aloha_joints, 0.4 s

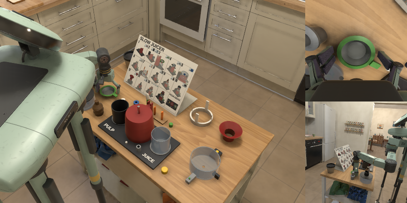R joints -62 85 92 119 95 91 120, 653 18 19, 0 0 -100, 5 -100 0, 114. Torso joints 618. Base. Camera -441 -549 1100, 69 19 -70, 26 -97 -1
[-1.077, 1.482, 1.605, 2.069, 1.666, 1.589, 2.099, 0.95, 0.618, 0.000, 0.000, 0.000]

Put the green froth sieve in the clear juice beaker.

[-1.077, 1.482, 1.604, 2.070, 1.667, 1.588, 2.098, 0.71, 0.618, 0.000, 0.000, 0.000]
